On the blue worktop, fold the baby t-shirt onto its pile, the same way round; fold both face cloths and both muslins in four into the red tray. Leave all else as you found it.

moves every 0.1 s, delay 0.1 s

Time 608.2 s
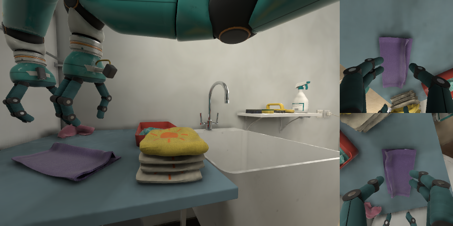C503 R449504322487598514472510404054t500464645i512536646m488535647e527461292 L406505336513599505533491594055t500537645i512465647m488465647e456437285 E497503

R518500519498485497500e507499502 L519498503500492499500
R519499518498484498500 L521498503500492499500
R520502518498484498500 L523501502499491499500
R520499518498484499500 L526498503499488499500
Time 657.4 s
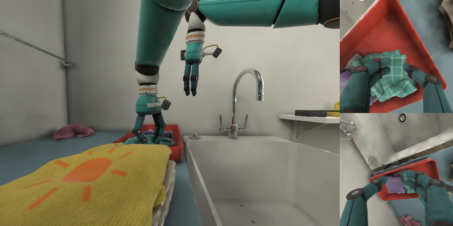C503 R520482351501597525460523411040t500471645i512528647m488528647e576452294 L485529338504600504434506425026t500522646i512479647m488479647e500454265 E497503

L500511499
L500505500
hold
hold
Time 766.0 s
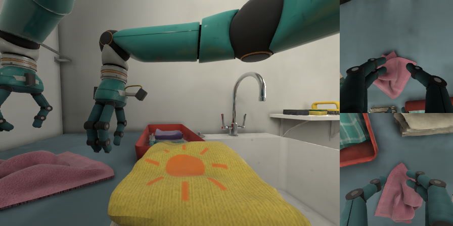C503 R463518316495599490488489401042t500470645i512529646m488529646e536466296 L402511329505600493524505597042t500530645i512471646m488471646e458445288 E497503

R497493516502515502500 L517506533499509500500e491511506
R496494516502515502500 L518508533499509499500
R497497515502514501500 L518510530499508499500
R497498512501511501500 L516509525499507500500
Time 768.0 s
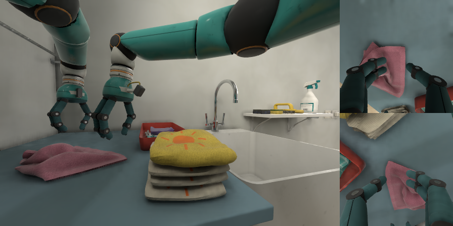C503 R461515327489599496457492410042t500470645i512529646m488529646e535465296 L414516349504599490543508590042t500530645i512471646m488471646e451454292 E497503

hold
hold
hold
hold
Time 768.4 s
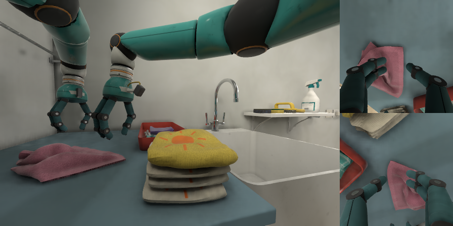C503 R461515327489599496457492410042t500470645i512529646m488529646e535464295 L414516349503599490543508590042t500530645i512471646m488471646e451454292 E497503

hold
R499502502500503500500 L500502500500499500500
R498505503500507500500 L501504499500498500500
R497509505500512500500 L502509499500497500500
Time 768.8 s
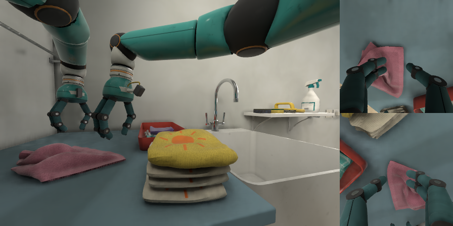C503 R461515327489599496454492412042t500470645i512529646m488529646e534465295 L414517349504599490542508590042t500530645i512471646m488471646e451454292 E497503

R497512506500515500500 L502513499500497500500
R497515505500516500500 L502515500500497500500
R498516504500516500500 L501515500500496500500e503514502
R499517502500512500500 L501517500
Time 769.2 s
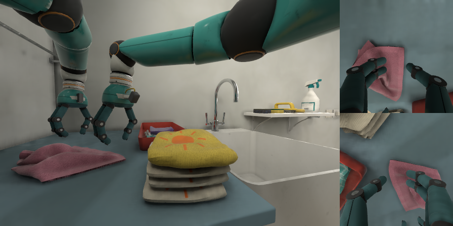C503 R460520329489599498438492422042t500470645i512529646m488529646e533467295 L415521349504599490538508592042t500530645i512471646m488471646e452456292 E497503

R500518500500507500500 L500519500500498500500
R500517500500503500500 L500516500
R500512500 L500512500
R500506500
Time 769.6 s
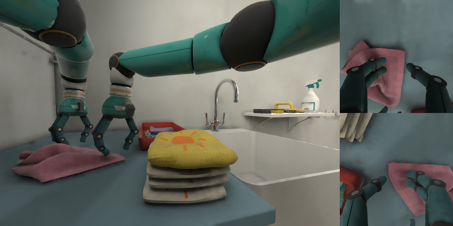C503 R460528330489599500429492430042t500470645i512529646m488529646e533471295 L415529349504599490535508593042t500530645i512471646m488471646e453462293 E497503

L500502500
L500500500
hold
hold
R500502499 L499502502498500499500t500496500i500504500m500503500
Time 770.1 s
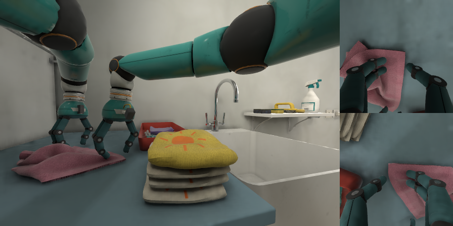C503 R460529330489599500429492430042t500470645i512529646m488529646e533472295 L415531349504599490535508593042t500530645i512471646m488471646e453463293 E497503

R499505499 L498504504497500498500i500502500m500502500
R499507500 L497506503498500498500t500487496i500510498m500510498
R500506500 L499507501t500497500i500502500m500502500
Lt500489497i500509498m500509498
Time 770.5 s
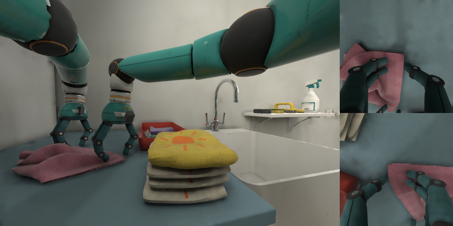C503 R460531330489599500429492430042t500470645i512529646m488529646e533473295 L415533350507599487535510593029t500522644i512476646m488476646e449465293 E497503

R500501500 Lt500505502i500498501m500498501
hold
hold
hold
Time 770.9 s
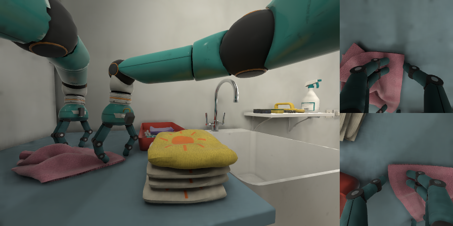C503 R460532330489599500429492430042t500470645i512529646m488529646e533474295 L415533350507599487535510593032t500525645i512476646m488476646e448466294 E497503

hold
R500501500 L500501500
R500502500 L500502500t500502500
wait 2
Rt500505500i500495500m500495500 L500502500t500497500i500504500m500504500
R500502500
Lm500504500
Rt500505500i500495500m500495500 Lt500496500i500504500m500504500
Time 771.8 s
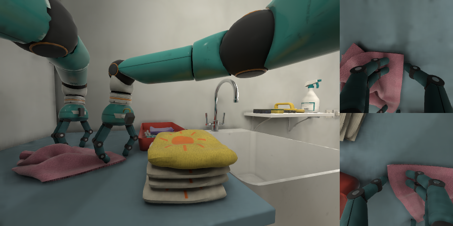C503 R460532330489599500429492430037t500472645i512527646m488526646e533474295 L415533350507599487535510593029t500524645i512478646m488478646e448466294 E497503

Rt500505500i500495500m500495500 Li500504500m500504500
Rt500505500 Li500504500m500504500
Rt500505500i500495500m500495500 L500502500t500497500i500504500m500504500
Rt500505500i500495500m500495500 Lt500497500i500504500m500504500
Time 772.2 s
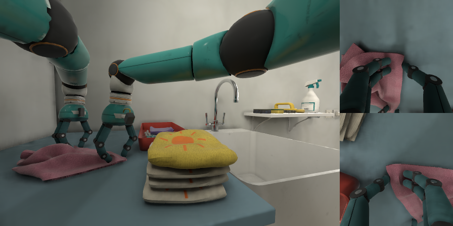C503 R460532330489599500429492430027t500477645i512522646m488521646e533474295 L415533350507599487535510593022t500521645i512481646m488482646e449466294 E497503

R500502500t500505500m500495500 Li500504500m500504500
Rt500505500i500495500m500495500 Lt500497500i500504500m500504500
Rt500505500i500495500m500495500 Lt500497500i500504500m500504500
Rt500505500i500495500m500495500 Lt500497500i500504500m500504500
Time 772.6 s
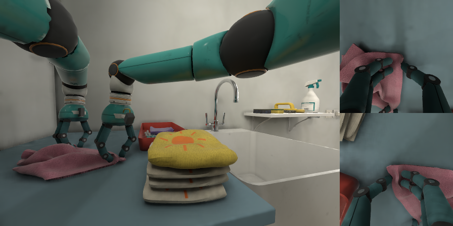C503 R460532330489599500429492430018t500483645i512518646m488516647e533474295 L415533350506599487535510593016t500518645i512484646m488486646e449466294 E497503

Rt500505500i500495500m500495500 Lt500497500i500505500m500504500
Rt500505500i500495500m500495500 Lt500496500m500504500
Rt500505500i500495500m500495500 Li500505500m500505500
Rt500506500i500494500m500494500 Lt500496500i500505500m500505500
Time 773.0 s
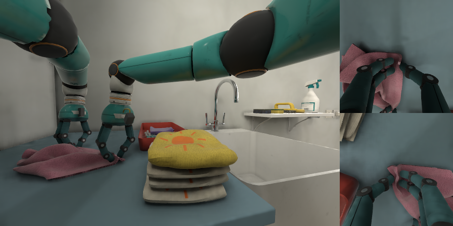C503 R459532329489599500429492430009t500487646i512515647m488512647e533474295 L415533350506599487535510593009t500515645i512487646m488491646e449466294 E497503

Rt500506499i500499499m500494499 Lt500496500i500505500m500505500
Rt500507499i500499499m500493499 Li500505500m500505500
Rt500502499m500492499 Lt500496501i500505500m500505500
Rm500495499 Lt500495500i500505500m500505499
Rt500513494i500490497m500489495 Li500506500m500505499
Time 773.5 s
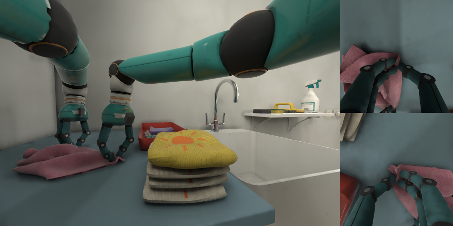C503 R459532330489599500429492430005t500489647i512515647m488508648e533474295 L415533350506599487535510593000t500511646i512492647m488495648e448466294 E497503

Rt500525486i500481492m500481489 Lt500497498i500502499m500504498
Rt500532479i500475488m500475485 Lt500486493i500511495m500513494
Rt500530481i500479490 Lt500475486i500519490m500521489
Lt500468481i500524487m500527485
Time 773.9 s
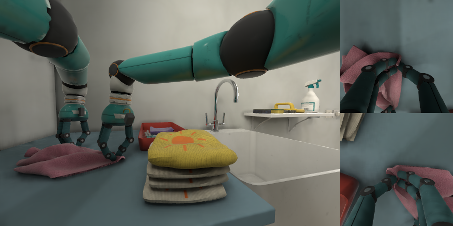C503 R459532330489599500429492430000t500493645i512510645m488508647e533474295 L415533350506599487535510593000t500510646i512494647m488496648e448466294 E497503

Lt500469481
hold
L499503500
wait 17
Le497495501
Le496491500
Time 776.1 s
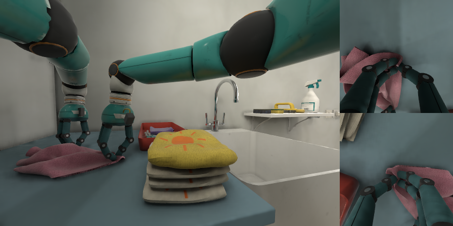C503 R459532330489599500429492430000t500493645i512509645m488508647e533474295 L415533350507599487535510593000t500509646i512495646m488496647e448466294 E497503

R500501501
R500497501 L499498500
R500492501 L499493500
R500485500502496499500 L499486499504501499500
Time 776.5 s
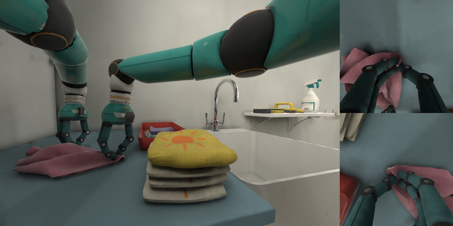C503 R460531330489599500429492430000t500493645i512509645m488508647e533474295 L415532350507599487535510593000t500509646i512495646m488497647e448463293 E497503

R500480498504491498500e500484500 L497480498509502499500e518485496
R499479497505488498500e499483499 L496478496511502499500
R498480498505488498500e497485499 L495480495511502498500
R498480497504489497500 L495480495508502498500
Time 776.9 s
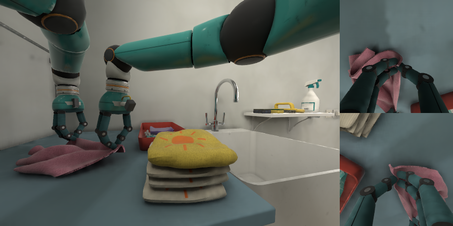C503 R459523329491599504439498421000t500493645i512509645m488508647e532468295 L413524349509600500538497593000t500509646i512495646m488497647e454457292 E497503

R498481496504491497500 L495481496505501499500
R497479496505492498500 L495479496503500500500
R498480496505492497500 L496480496502500499500
R497480495505492497500 L496480496502500499500
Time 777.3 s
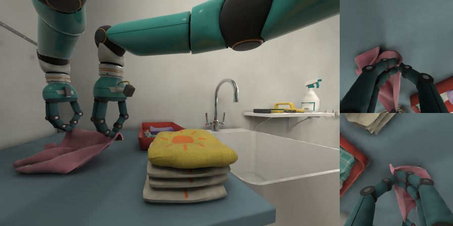C503 R458513327494599511452507413000t500493645i512508645m488508647e531461294 L411514347511599507539489592000t500509646i512495646m488497647e456448289 E497503

R497481494505493497500 L496481496502499499500
R498484495504494498500 L497485496e499486495
R499489497502496499500 L498489497501500500500e497486496
R499495499501498499500
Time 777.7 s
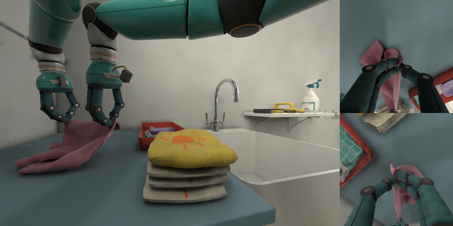C503 R457506326496599516460513409000t500493645i512508645m488508647e530457293 L410508345512599510538487592000t500509646i512495646m488497647e456444288 E497503

hold
hold
hold
hold
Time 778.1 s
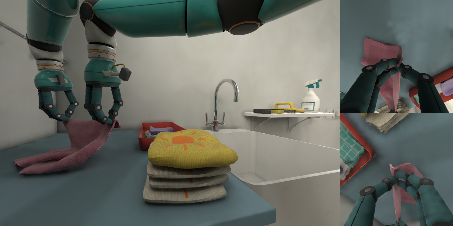C503 R457506325497599517461514409000t500493645i512508645m488508647e530456292 L410507345511599510538486591000t500509646i512495646m488497647e456442287 E497503

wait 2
R500493498 L499493499e498492497
R499484497501500500500 L498484497501500499500e497486495
R499474495 L498474495e497481493
R499470495501500499500 L499470494501500499500
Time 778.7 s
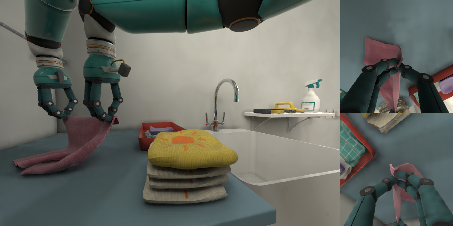C503 R456502325496598517461515409000t500493645i512508645m488508647e530454292 L410503345512599511538485591000t500509646i512495646m488497647e455439286 E497503

R499464496502500499500 L499464497502500500500e496478490
R500469497502500499500 L499470497501500499500
R501466499e495481492 L500467499502500499500
R501464500502501499500e494477489 L501464500e499489494
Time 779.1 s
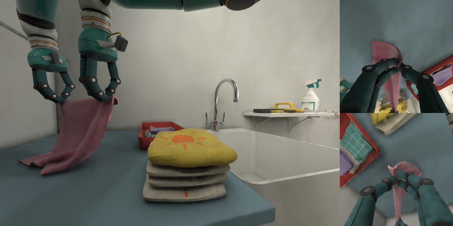C503 R456486323497598520461517410000t500493645i512508645m488508647e527444288 L409487343513598513538483591000t500509646i512495646m488497647e454429282 E497503

R503466502502500499500 L503466501502500500500
R506468504502500499500 L506469504502500499500
R508467507502500499500 L507468507502499499500
R508468508503500499500 L507468508502500499500
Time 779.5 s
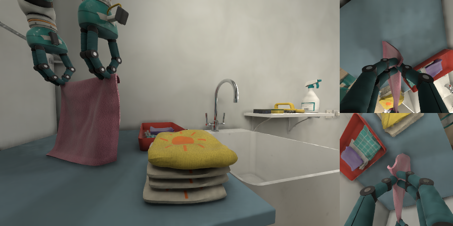C503 R458474324498598522461520410000t500493645i512508645m488508647e526439285 L411475344514598515538480590000t500509646i512495646m488497647e453427280 E497503

R505475507503500499500 L505475507502500499500
R503483507502501499500 L503483507502500499500
R501491505 L502492505502500499500
hold
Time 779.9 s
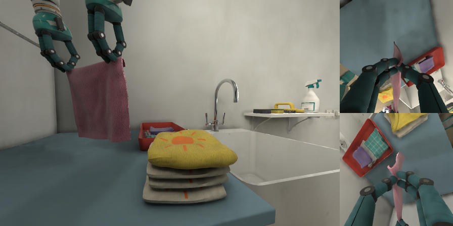C503 R460462327500597525461523411000t500493645i512508645m488508647e522434281 L414463347515597518538477590000t500509646i512495646m488497647e449424279 E497503

L500500500
R501500500
hold
hold
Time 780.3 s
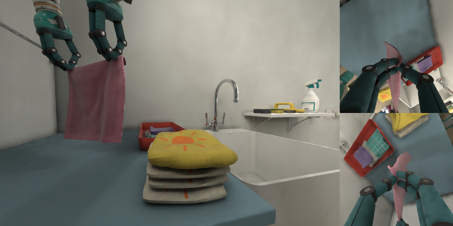C503 R460462327500597525461523411000t500493645i512508645m488508647e522434281 L414463347516597519537476590000t500509646i512495646m488497647e449424279 E497503

hold
hold
hold
hold
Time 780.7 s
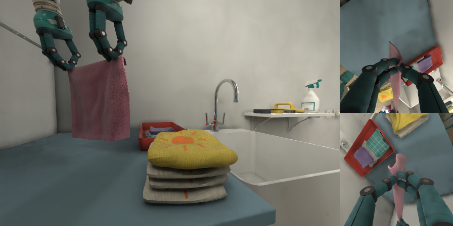C503 R460462327500597525461523411000t500493645i512508645m488508647e522434281 L414463347516597519537476590000t500509646i512495646m488497647e449424279 E497503

hold
hold
hold
hold
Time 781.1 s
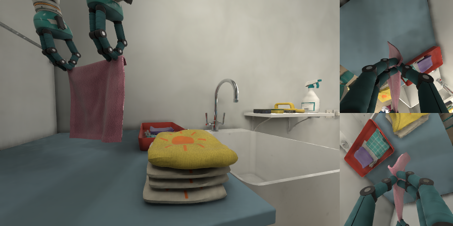C503 R460462327500597525461523411000t500493645i512508645m488508647e522434281 L414463347516597519537476590000t500509646i512495646m488497647e449424279 E497503

hold
hold
hold
hold
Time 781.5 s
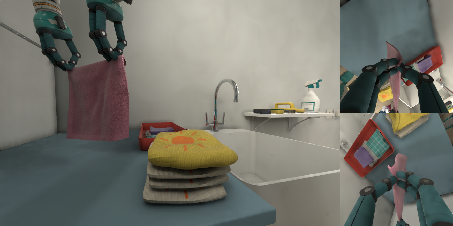C503 R460462327500597525461523411000t500493645i512508645m488508647e522434281 L414463347516597519537476590000t500509646i512495646m488497647e449424279 E497503

hold
hold
hold
hold
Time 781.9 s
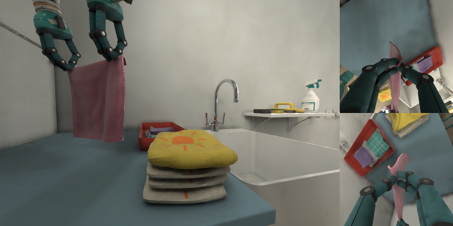C503 R460462327500597525461523411000t500493645i512508645m488508647e522434281 L414463347516597519537476590000t500509646i512495646m488497647e449424279 E497503

hold
hold
hold
hold
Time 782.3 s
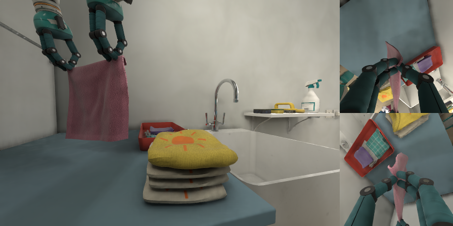C503 R460462327500597525461523411000t500493645i512508645m488508647e522434281 L414463347516597519537476590000t500509646i512495646m488497647e449424279 E497503

hold
hold
hold
hold
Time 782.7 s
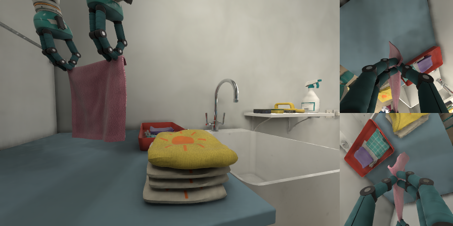C503 R460462327500597525461523411000t500493645i512508645m488508647e522434281 L414463347516597519537476590000t500509646i512495646m488497647e449424279 E497503

hold
hold
hold
hold
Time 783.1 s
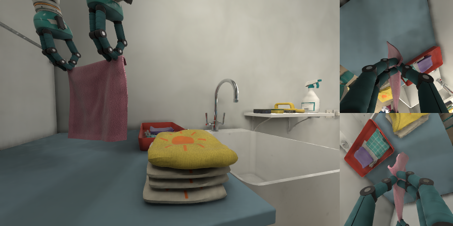C503 R460462327500597525461523411000t500493645i512508645m488508647e522434281 L414463347516597519537476590000t500509646i512495646m488497647e449424279 E497503

hold
hold
hold
hold
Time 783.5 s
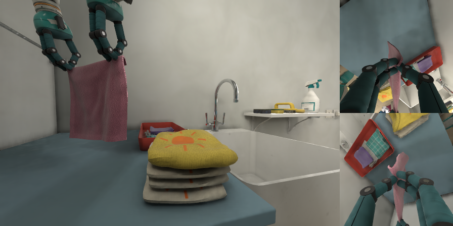C503 R460462327500597525461523411000t500493645i512508645m488508647e522434281 L414463347516597519537476590000t500509646i512495646m488497647e449424279 E497503

hold
Le498497498
hold
Le496492495
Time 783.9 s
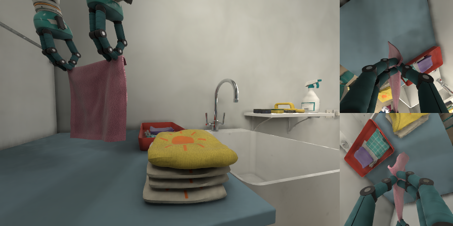C503 R460462327500597525461523411000t500493645i512508645m488508647e522434281 L414463347516597519537476590000t500509646i512495646m488497647e448423279 E497503

Le496490493
R500502501 L500501501
R501507503 L500505503
R501512504 L500509505
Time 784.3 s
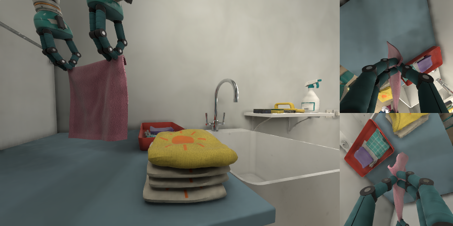C503 R460462328500597525461523411000t500493645i512508645m488508647e522434281 L414463347516597519537476590000t500509646i512495646m488497647e447421277 E497503

R501518505 L501513506
R501521504e509508508 L501515505
R501522503e508507508 L501516503e506509506
R500521500 L500517500499500500500e507509505
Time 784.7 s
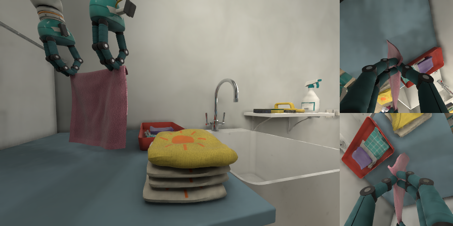C503 R461469329500597525461523411000t500493645i512508645m488508647e525437284 L414468349516597519537476590000t500509646i512495646m488497647e448423279 E497503

R500522497498499500500 L499518498498500501500e506507504
R497517493497499501500 L496514493498500501500
R494514486497500501500 L494512485498500501500
R492506480498500501500 L492506480498500501500
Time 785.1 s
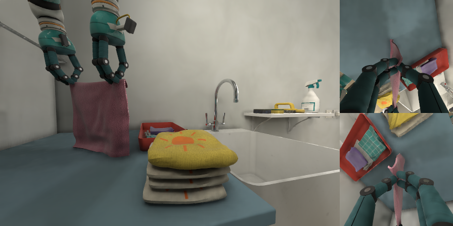C503 R460478328499597523461521410000t500493645i512508645m488508647e527441287 L413476348515597517537479590000t500509646i512495646m488497647e451427280 E497503

R492504478498500501500 L491503478497500501500
R492503479497500501500 L492503479497500501500e505493494
R492502479497500501500 L492502480498500501500e501487491
R492503479497500501500 L491503480497500501500e498486490
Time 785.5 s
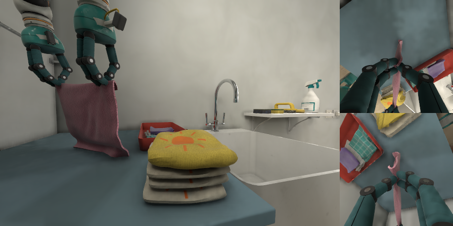C503 R456480320498598520461518410000t500493645i512508645m488508647e528442287 L410478339513598513538482591000t500509646i512495646m488497647e454425278 E497503

R492505481497500501500 L492505481497500501500e497488492
R493508484497499501500 L493508485497500501500e498490492
R496509489497500501500 L495509489498500501500
R498507493498500501500 L497507493498500501500
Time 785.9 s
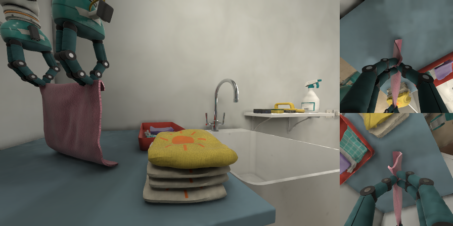C503 R453482312496599516461514409000t500493645i512508645m488508647e527443287 L406480332512599510538486592000t500509646i512495646m488497647e453419275 E497503

R499503497
L500501499
hold
hold
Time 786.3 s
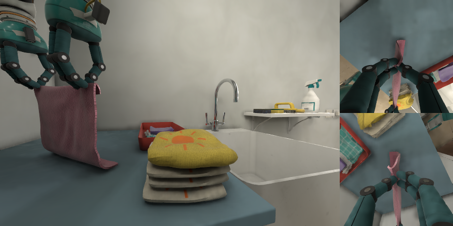C503 R452484310495599515461512409000t500493645i512508645m488508647e527444288 L406482330511599508538488592000t500509646i512495646m488497647e454419274 E497503

hold
hold
hold
hold
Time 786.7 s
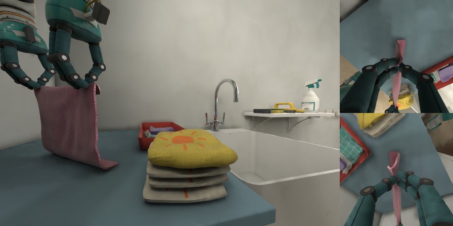C503 R452484310495599515461512409000t500493645i512508645m488508647e527444288 L406482330511599508538488592000t500509646i512495646m488497647e454419274 E497503

hold
hold
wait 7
R499504495 L499503497
R498508490499500500500 L497508493e499496497
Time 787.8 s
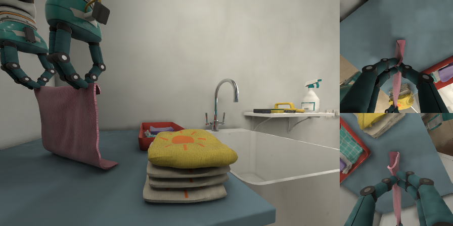C503 R452484310495599515461512409000t500493645i512508645m488508647e527444288 L406482330511599508538488592000t500509646i512495646m488497647e454419274 E497503

R496513486 L496513489499500501500e500496497
R494516483498500501500 L495516485498500501500e502499499
R493519481 L494519484498501501500e503502501
R494520482498500501500 L494521485e502502501
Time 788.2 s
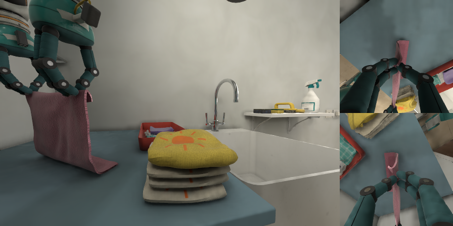C503 R450489304495599513461510409000t500493645i512508645m488508647e527446289 L404487325510599507538490592000t500509646i512495646m488497647e454418274 E497503

R494521483 L494522485499500501500
R494522484 L494522485
R494524485 L495524487
R496524489 L496524490500500499500e504513509
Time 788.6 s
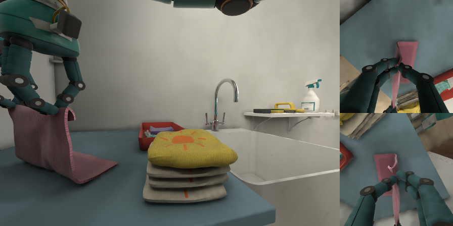C503 R447500296494599512461509409000t500493645i512508645m488508647e525452290 L401498318509599505539491592000t500509646i512495646m488497647e455420275 E497503

R499522497502500499500 L498522497502500499500e505518512
R502518505504500498500 L502519506504500499500e504517511
R506514513504500498500 L506516516504500498500e504515509
R508510518504500498500 L509512522505500498500e504514508
